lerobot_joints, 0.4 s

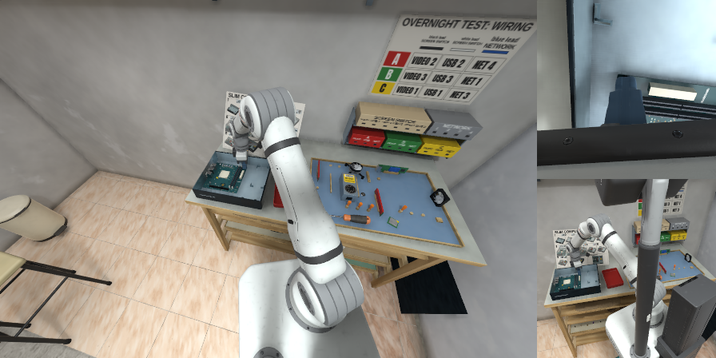R joints -17 47 86 0 48 113, 647 184 882, 0 0 -100, -99 10 0, 0. Torso joints 505. Base. Camera -1 141 1536, 64 -8 -76, -12 -99 0
{"j1.pos": -17.4, "j2.pos": 46.7, "j3.pos": 85.7, "j4.pos": 0.1, "j5.pos": 47.5, "j6.pos": 113.0, "grip.pos": 0, "t1.pos": 505.0, "forward.pos": 0.0, "left.pos": 0.0, "turn_left.pos": 0.0}

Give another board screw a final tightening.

{"j1.pos": -17.4, "j2.pos": 46.6, "j3.pos": 85.3, "j4.pos": -0.2, "j5.pos": 48.6, "j6.pos": 113.1, "grip.pos": 13, "t1.pos": 504.8, "forward.pos": 0.0, "left.pos": 0.0, "turn_left.pos": 0.0}
